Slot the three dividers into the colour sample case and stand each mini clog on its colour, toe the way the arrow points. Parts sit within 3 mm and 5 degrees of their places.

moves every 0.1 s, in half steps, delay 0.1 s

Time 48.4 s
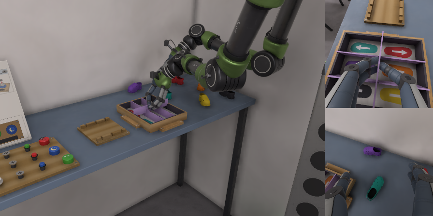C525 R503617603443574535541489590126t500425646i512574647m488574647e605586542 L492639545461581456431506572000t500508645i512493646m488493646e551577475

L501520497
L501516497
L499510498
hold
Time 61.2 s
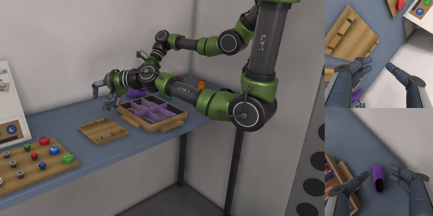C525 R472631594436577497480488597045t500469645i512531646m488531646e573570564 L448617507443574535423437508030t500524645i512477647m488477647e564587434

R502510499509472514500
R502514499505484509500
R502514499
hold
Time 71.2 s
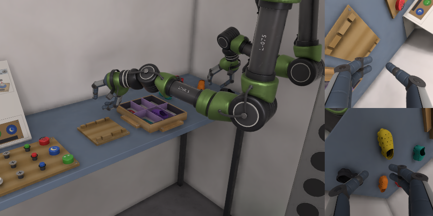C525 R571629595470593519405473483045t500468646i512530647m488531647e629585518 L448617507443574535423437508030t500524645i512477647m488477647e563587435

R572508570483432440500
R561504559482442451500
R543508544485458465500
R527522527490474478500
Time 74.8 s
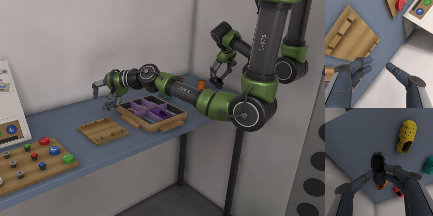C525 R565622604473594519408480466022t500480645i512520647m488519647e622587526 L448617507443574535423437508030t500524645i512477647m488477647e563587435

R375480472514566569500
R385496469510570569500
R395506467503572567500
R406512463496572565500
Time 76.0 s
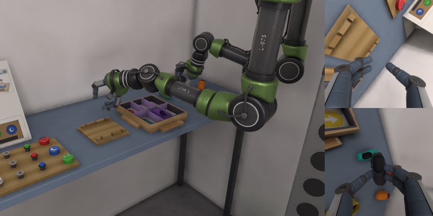C525 R522621586461565565492427568022t500480645i512520647m488519647e621587530 L448617507443574535423437508030t500524645i512477647m488477647e563587435

R469484430443576525500
R470488423439574520500
R473494414435572515500t500506498i500494498m500494498
R476500402431570508500
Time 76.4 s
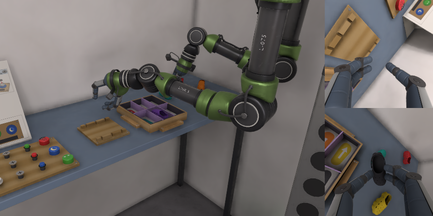C525 R517620573479582553534456583022t500480645i512520647m488519647e615587532 L448618507443574535423437508030t500524645i512477647m488477647e563587435

R478506397429568502500t500508498i500492498m500493498
R482514392427564497500
R484516397433556492500
R491518410443544489500
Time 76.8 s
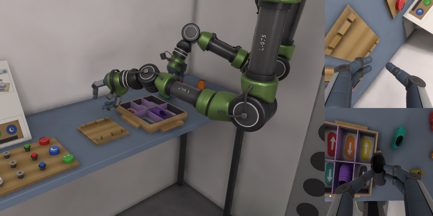C525 R513622554494598520565489575021t500480645i512519647m488519647e609587534 L448617507443574535423437508030t500524645i512477647m488477647e564587435

R494518434456530490500
R498524458473518495500t500507498i500495499m500495499
R501522478486510497500t500495502i500504501m500503501
hold
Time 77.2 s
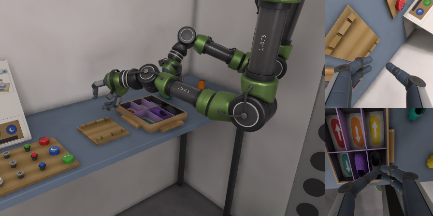C525 R512626545500600501575499566007t500488643i512512645m488512645e608586534 L448618507443574535423437508030t500524645i512477647m488477647e564587435

Rt500494502
Ri500502501m500502501
Rt500498500i500502500m500502500
R502502499t500491500i500509500m500509500
R502506499i500508500
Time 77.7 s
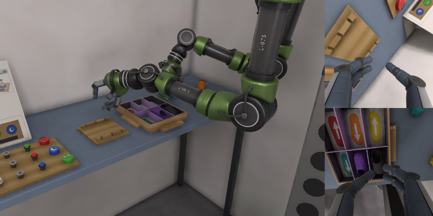C525 R513627545501600500576499565019t500481645i512517646m488517646e608586534 L448617507443574535423437508030t500524645i512477647m488477647e564587434

R502514499
R504520499
R504524499
R504526501
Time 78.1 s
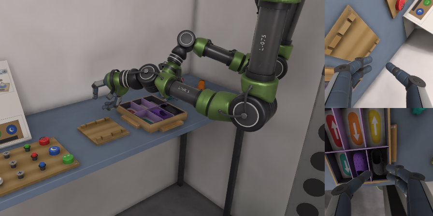C525 R513629545501600500576499565034t500474645i512525646m488525646e608587534 L448617507443574535423437508030t500524645i512477647m488477647e564587435

R503522501501500502500
hold
hold
hold
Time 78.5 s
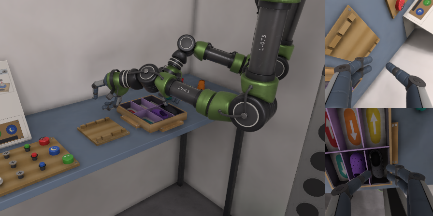C525 R513633545500600500576500565034t500474645i512525646m488525646e609587533 L448617507443574535423437508030t500524645i512477647m488477647e564587435

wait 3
R496516499500494500500t500505500i500495500m500496500
R492530501500488500500
R492534503t500505500m500496500
R496526501t500504500i500496500m500496500
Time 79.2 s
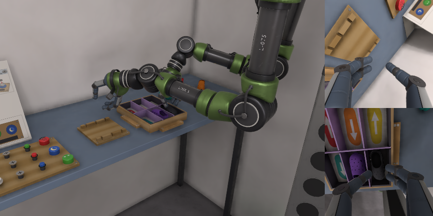C525 R512636545500600500573500568027t500478645i512521646m488522646e607586534 L448617507443574535423437508030t500524645i512477647m488477647e564587435

R506512498498504501500t500502500i500499500m500499500
R511502494498510501500t500505498i500496499m500496499
R513500493500510500500t500508497i500493498m500494498
Rt500509497i500492498m500493498
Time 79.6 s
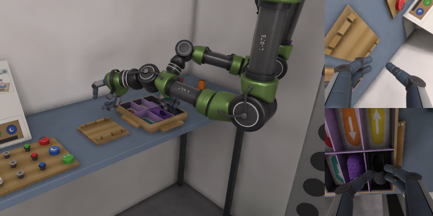C525 R512638545500600500574500567021t500481645i512519646m488519646e609587533 L448617507443574535423437508030t500524645i512477647m488477647e564587435

Rt500509497i500491497
Rt500505499i500494499m500498500
Rt500502500i500495499m500499500
hold
Rt500502499i500498499m500499500
R502502499t500501500i500500499m500499500
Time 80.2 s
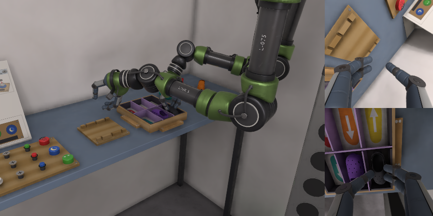C525 R513638544500600500575500566020t500481645i512520646m488518646e609587533 L448617507443574535423437508030t500524645i512477647m488477647e564587435

Rt500499500i500502500m500501500
R502498499t500498500i500503500m500503500
R502492499t500496500i500504500m500504500
R502484499t500496500i500504500m500505500
R500476500t500496500
R500470500t500497500m500503500
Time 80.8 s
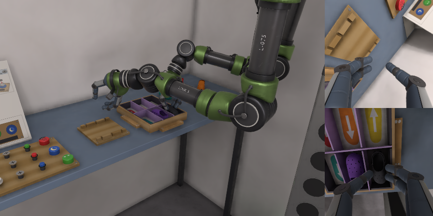C525 R513637544500600500575500566029t500477645i512524646m488522646e609587533 L448618507443574535423437508030t500524645i512477647m488477647e564587435

R502472499
R502482499t500498500
hold
hold
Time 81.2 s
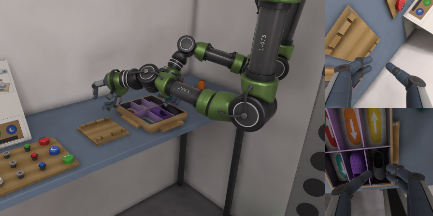C525 R513633544500600500575500566033t500474645i512525646m488524646e609587533 L448617507443574535423437508030t500524645i512477647m488477647e564587435

R502498499
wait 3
R504490505500502500500t500494500i500506500m500506500
R508482512504504499500
R519482536510508499500
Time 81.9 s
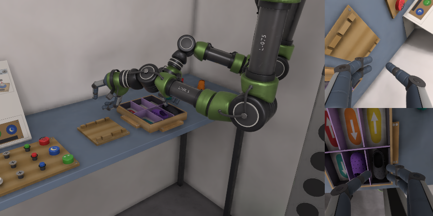C525 R513632545500600500576500565039t500471645i512527646m488527646e609587533 L448617507443574535423437508030t500524645i512477647m488477647e564587435

R532488561516514498500
R548494591525520498500
R557494611530526496500
R564496626535528496500
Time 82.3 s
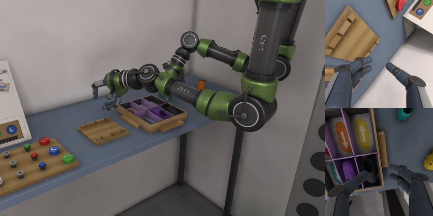C525 R518630556502599510581493558045t500468645i512530646m488530646e613587533 L448617507443574535423437508030t500524645i512477647m488477647e564587435

R566494631535530498500
R569496633538528499500
R569496634539528501500
R569498633539528501500
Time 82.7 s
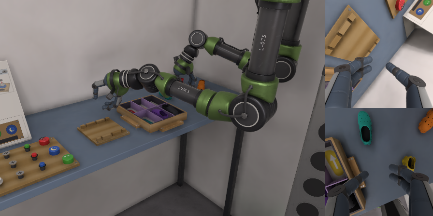C525 R529629579506595529589482541045t500468645i512530646m488530646e618587531 L448617507443574535423437508030t500524645i512477647m488477647e564587435

R567498635539528503500
R569500635540528505500
R569502635541526507500
R567502629541524507500
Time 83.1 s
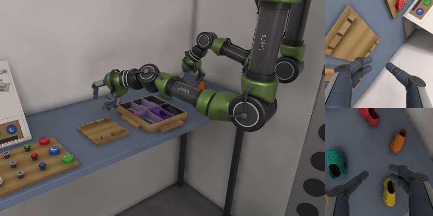C525 R541629602511587548595477521045t500468645i512530646m488530646e621587528 L448617507443574535423437508030t500524645i512477647m488477647e563587435

R563502622539522507500
R555502606534518507500
R543504584528514507500
R528518556518510504500
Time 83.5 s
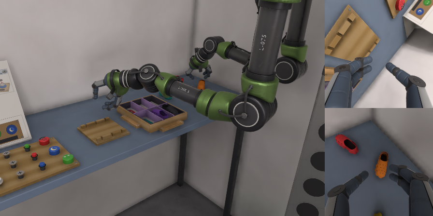C525 R551629623514576563598478504045t500468645i512530646m488530646e621587527 L448617507443574535423437508030t500524645i512477647m488477647e563587435

R515528531
R508526512504502501500
R503514503503500501500
hold
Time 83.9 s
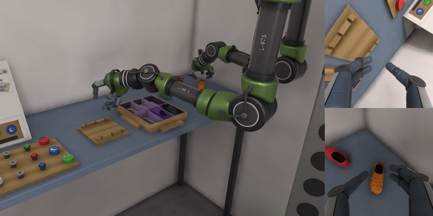C525 R554633629515572567598480499045t500468645i512530646m488530646e621587527 L448617507443574535423437508030t500524645i512477647m488477647e563587435

hold
hold
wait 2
R502516499500498500500t500504500i500495500m500496500
R504530499500496500500
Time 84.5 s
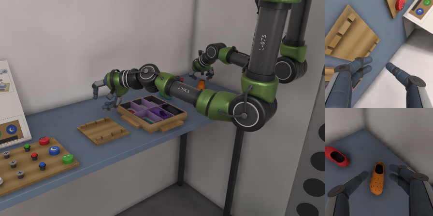C525 R554634629515572568598480499045t500468645i512530646m488530646e621587527 L448617507443574535423437508030t500524645i512477647m488477647e563587435

R504534499500496500500t500504500
R504526499t500504500i500496500m500496500
R502514499t500504500i500496500
Rt500500501i500499500m500501500
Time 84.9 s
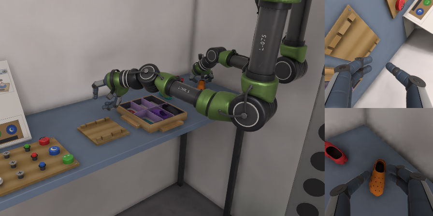C525 R554639629514572568598480501035t500473645i512525646m488525646e621587527 L448617507443574535423437508030t500524645i512477647m488477647e563587435

Rt500503499i500497499m500498500
Rt500502500i500499500
Rt500503499i500498500m500498500
Rt500506498i500495499m500496499
Rt500504501i500496501m500496501
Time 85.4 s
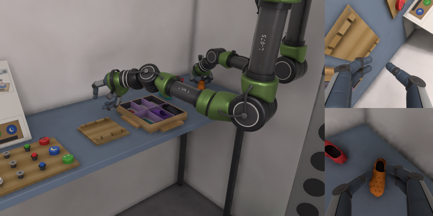C525 R554639629514572568598480501027t500478644i512521646m488523646e621587527 L448617507443574535423437508030t500524645i512477647m488477647e563587435

R502500499t500502501i500497501
Rt500502502i500497501m500497501
Rt500502500m500498500
R502496499t500506498i500495498m500495498
R502490499t500506497
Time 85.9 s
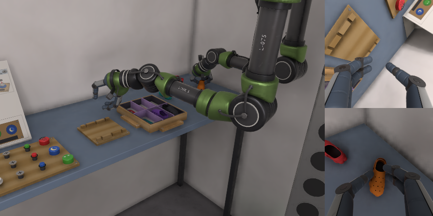C525 R554639629514572568598480501020t500481646i512517647m488520647e621587527 L448617507443574535423437508030t500524645i512477647m488477647e563587435

R499476496500498500500t500504499i500498499
R495458491t500504499i500498500m500494499
R481444477498492501500t500504499m500493498
R461434457496486499500
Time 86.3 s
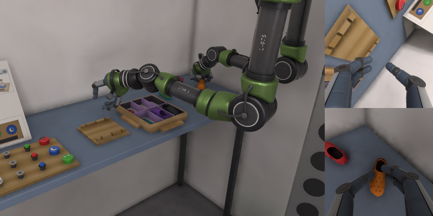C525 R554635628513572568598480502017t500483645i512513645m488520647e621587526 L448617507443574535423437508030t500524645i512477647m488477647e563587435

R437436431494476500500t500505499i500498500m500493498
R416442407491468499500
R401458391492462501500t500506498i500498499m500492498
R394474381492460501500
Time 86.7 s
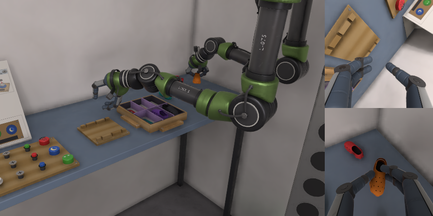C525 R542625616504575566596480517015t500483645i512511645m488520647e623587527 L448617507443574535423437508030t500524645i512477647m488477647e563587435

R390488378494458500500
R389496378496456501500t500504499m500492498
R389500378496456501500i500501501
R389500378499456503500
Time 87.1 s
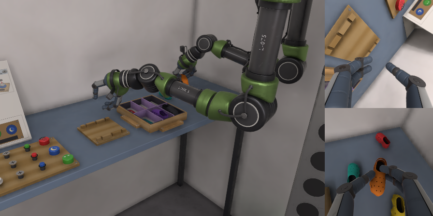C525 R523623596488576563589481541015t500484645i512510645m488520647e621587529 L448617507443574535423437508030t500524645i512477647m488477647e563587435

R388502377499456503500t500503499m500493498
R388502377501456504500t500502499i500501500m500494498
R391504380504456505500t500501500i500502501m500495499
R392502383506458506500m500496499
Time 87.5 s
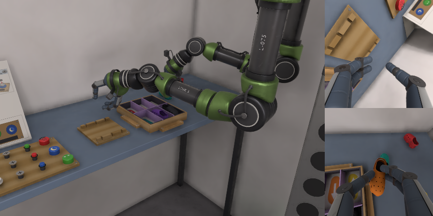C525 R503623575472576559577481562016t500483645i512512645m488519647e615587532 L448617507443574535423437508030t500524645i512477647m488477647e563587435

R403502395506462506500i500501500m500495498
R420502412506468504500i500501500m500496499
R443508435503478503500
R467514461503486503500i500501500m500497499
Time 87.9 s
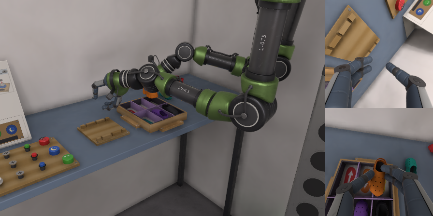C525 R487623558458573554563480575017t500482646i512513646m488519647e607586532 L448618507443574535423437508030t500524645i512477647m488477647e564587435

R484516480501492502500t500502499i500501500
R495510493
R499504498m500496499
Rt500504499i500498500m500494499
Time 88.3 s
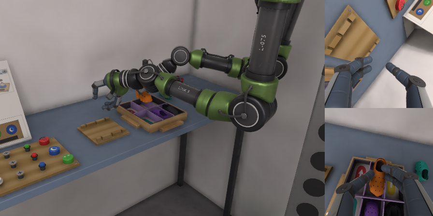C525 R484626554455572553559480578018t500482645i512514646m488519647e606586532 L448617507443574535423437508030t500524645i512477647m488477647e564587434

Rt500507498i500497499m500493498
Ri500496499m500492498
Rt500505499i500498500m500493498
Rt500503499i500501500m500494498
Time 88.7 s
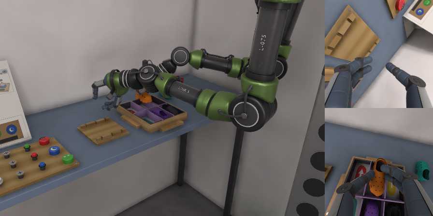C525 R484626554455572552559480578015t500483645i512511645m488519647e606586532 L448618506443574535423437508030t500524645i512477647m488477647e564587434

Rt500502499m500495498
Rt500501500i500503501m500496499
hold
Rt500501500
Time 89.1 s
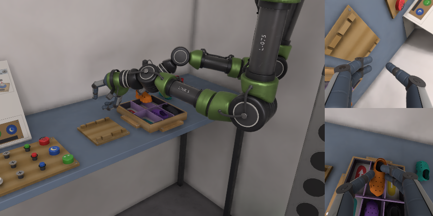C525 R484626555455572552559480578017t500482646i512513646m488519647e606586532 L448617507443574535423437508030t500524645i512477647m488477647e564587435

R502500499i500501500m500497499
R503512497498504501500
R505528496494508502500i500501500
R505542496
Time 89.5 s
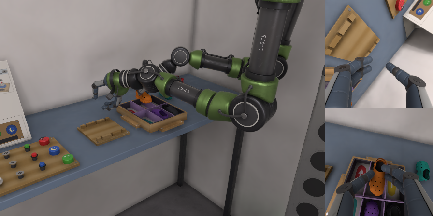C525 R484627554455572553560481578018t500482646i512514646m488519647e606586532 L448617507443574535423437508030t500524645i512477647m488477647e564587435

R504548499
R502544499
R502534499
R502522499
